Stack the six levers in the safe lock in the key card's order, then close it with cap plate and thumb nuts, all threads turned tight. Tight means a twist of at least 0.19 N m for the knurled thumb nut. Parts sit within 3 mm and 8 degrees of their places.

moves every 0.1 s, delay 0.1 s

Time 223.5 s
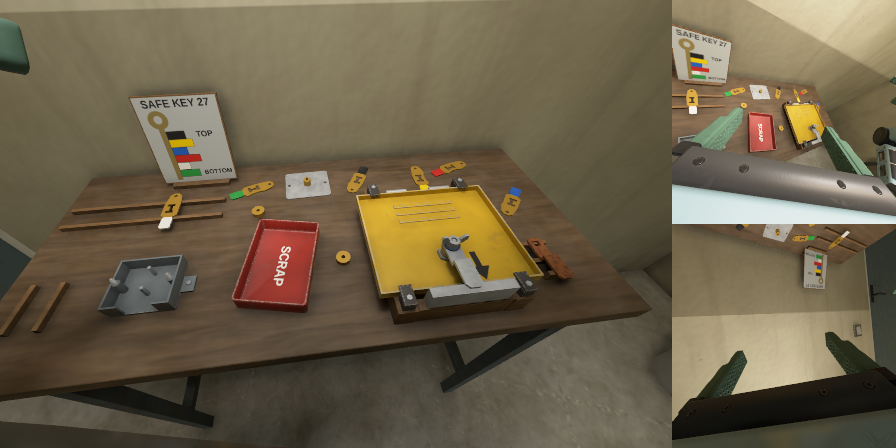C549 R531494307443535575423509437110e613532274 L450514290551550570585463463110e363537261

hold
R500498500 L500498500
R500492499e500493499 L500493499e502494502
R500486499e500486498 L500486499e502489502
R500480498501500500500e500481497 L500480499501500500500e502484501
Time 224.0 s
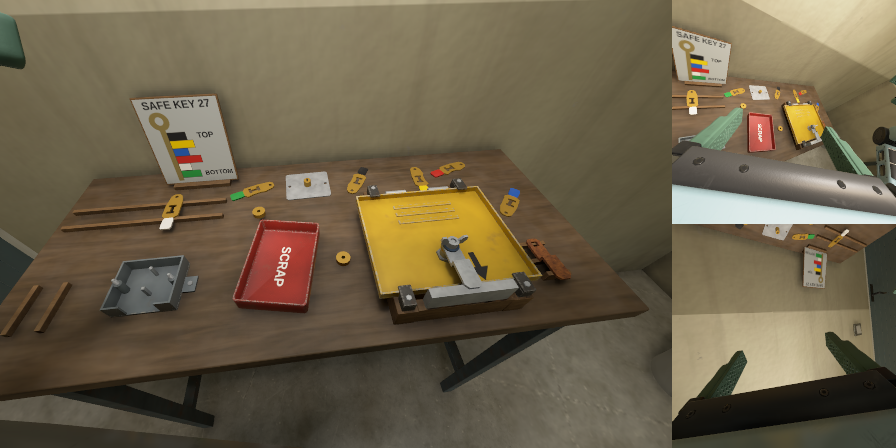C549 R531493308443535575423509437110e613532275 L450514291551550570585463463110e364537262

R500476499e499477497 L500476499e503480502
R500474499e498476497 L500475499e504478503
R500477499e499478497 L500477499e503479500
R500477499e500478495 L500477500e501479498
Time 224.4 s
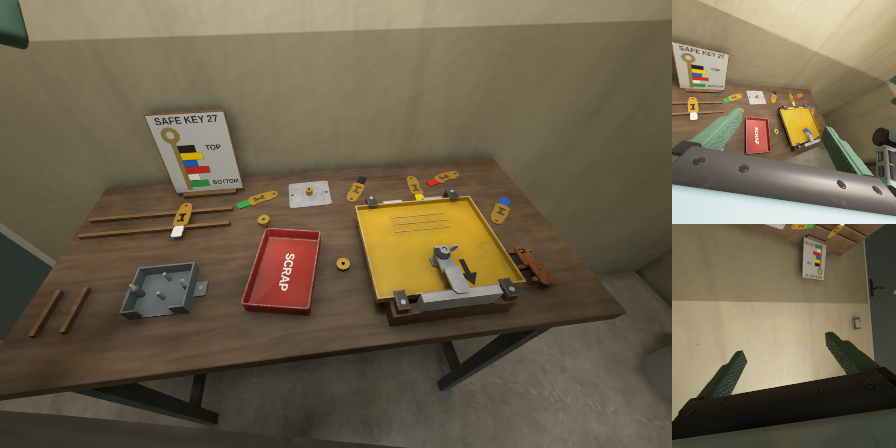C549 R531491310443534575423510437110e613531276 L450512293551549570585463463110e366537266

R500478499501500500500e501478494 L500478500e500479495
R500477499e501477494 L500477499501500500500e499479494
R500481499e501480494 L500481499e499482494
R500483499e500483494 L500483499e500484495
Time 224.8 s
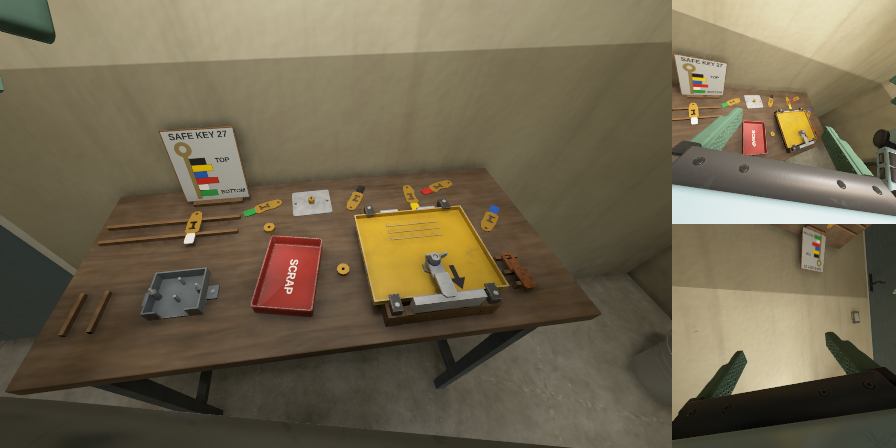C549 R532492313443534575423510437110e613531278 L451513297551549571585464463110e366538268

R500480500e500480493 L500480499e500481494
R500479500e501479491 L500479499e499480492
R500480499e501480490 L500480500e499480491
R500480499e500480489 L500480500e499480489
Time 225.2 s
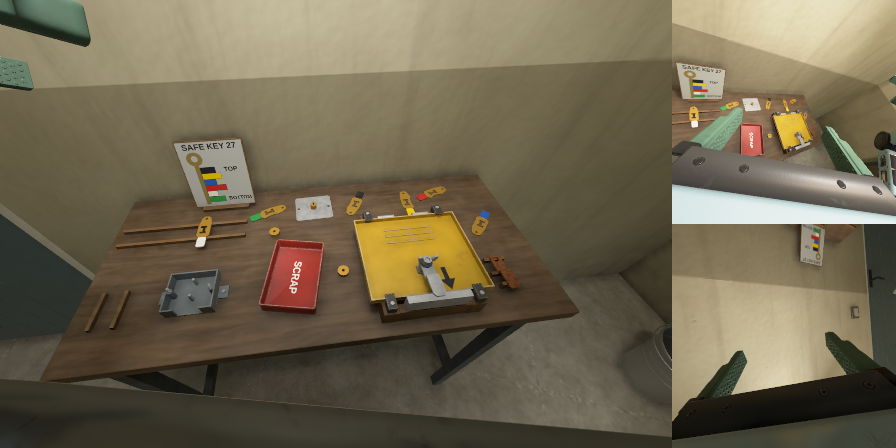C549 R532494319443534575423510437110e614533280 L451515303552548571585464463110e366540271

R500482501e501481488 L500482501e498481487
R500487503e501485487 L500486502e498484486
R500495505499500500500e501491487 L500493503499500500500e498489486
R500500505498500500500e500497492 L500499504498500500500e499495492
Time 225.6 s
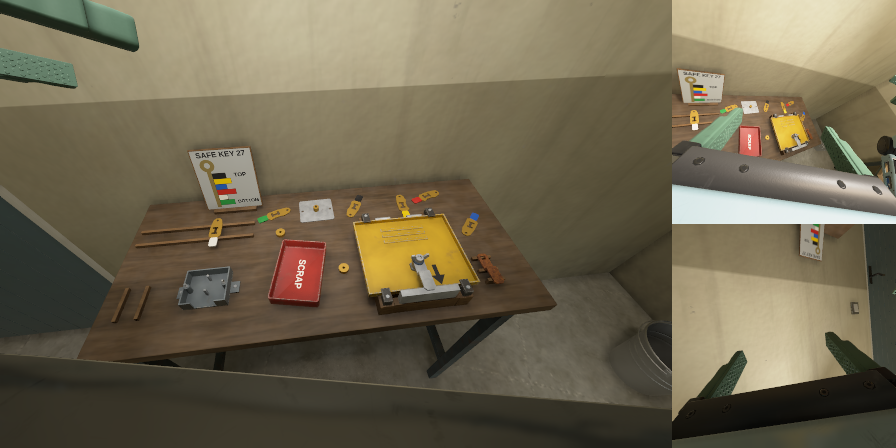C549 R533498330443534575423510437110e615537284 L452519313552549570585463463110e366544274

R501504504 L500503503
R500503502
hold
hold
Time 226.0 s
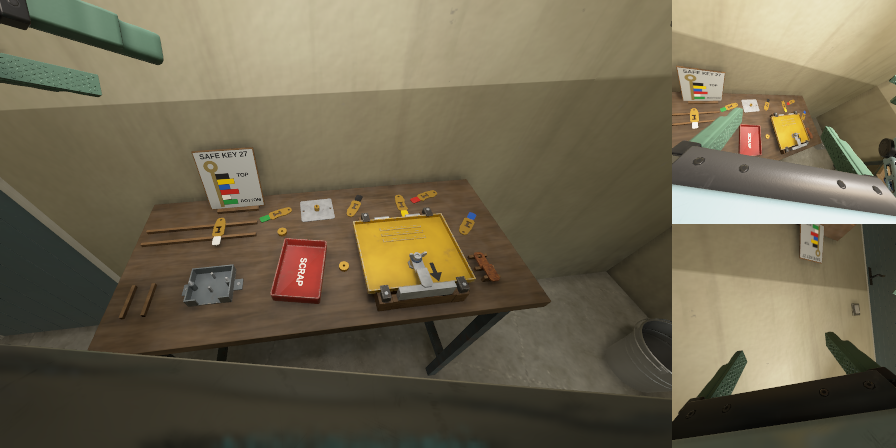C549 R533500332444535575423509437110e615539284 L452521315552550570585463463110e366545275

hold
B502497494
B505492480
B509486465
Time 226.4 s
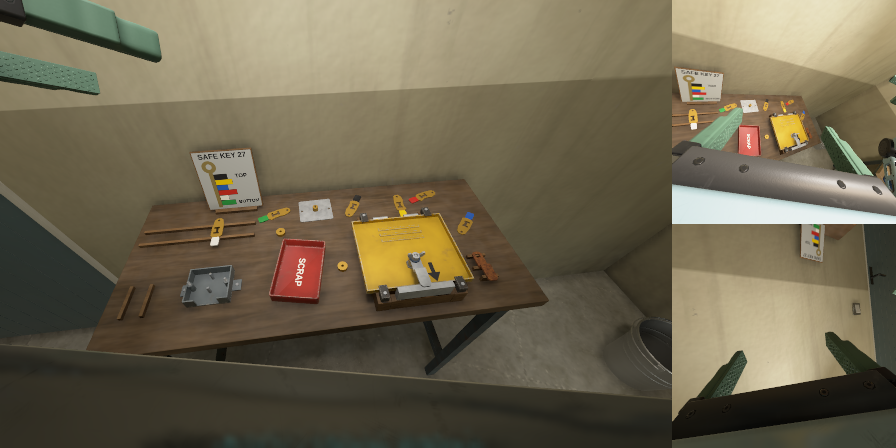C549 R533500332444535575423509437110e616539285 L452521315552550570585463463110e367545275

B513480451
B515475440
B516473434
B517472432
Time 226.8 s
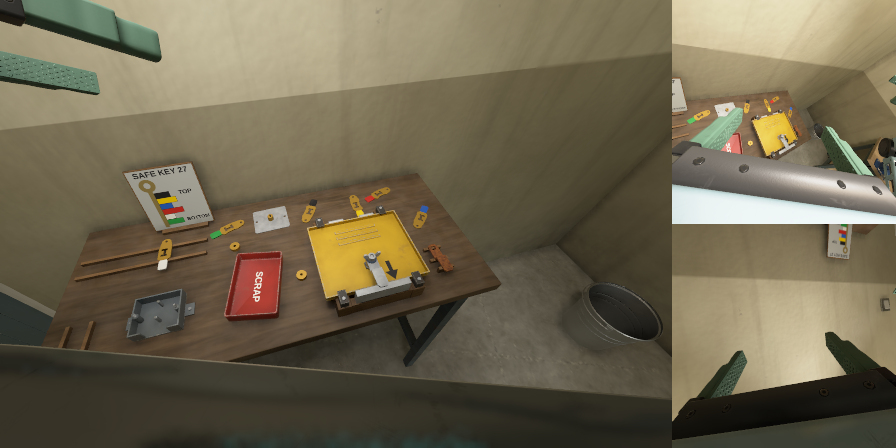C549 R533500332444535575423509437110e615538284 L452521315552550569585463463110e366545275

B517472432
B515475438
B513479447
B510484459
